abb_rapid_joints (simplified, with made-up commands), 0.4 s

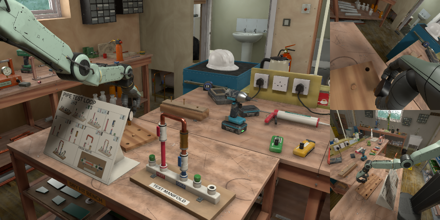R joints 3 45 36 4 -53 -10, 802 -2 946, -17 -2 -99, 98 9 -17, 49, tips 19 22 148, 31 90 150, 8 90 150, -14 49 75. Torso joints 834. Base. Camera -436 -675 1516, 87 33 -37, 35 -94 -2
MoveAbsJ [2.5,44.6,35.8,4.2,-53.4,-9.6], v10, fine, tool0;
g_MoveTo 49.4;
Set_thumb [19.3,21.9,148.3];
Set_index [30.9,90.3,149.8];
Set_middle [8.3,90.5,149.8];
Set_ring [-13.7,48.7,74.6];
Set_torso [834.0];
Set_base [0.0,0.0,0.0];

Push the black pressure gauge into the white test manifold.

MoveAbsJ [2.7,43.3,40.9,4.1,-57.1,-9.4], v60, fine, tool0;
g_MoveTo 34.9;
Set_thumb [22.3,50.9,141.6];
Set_index [28.8,73.5,146.8];
Set_middle [7.2,74.6,145.7];
Set_ring [-13.7,49.7,70.7];
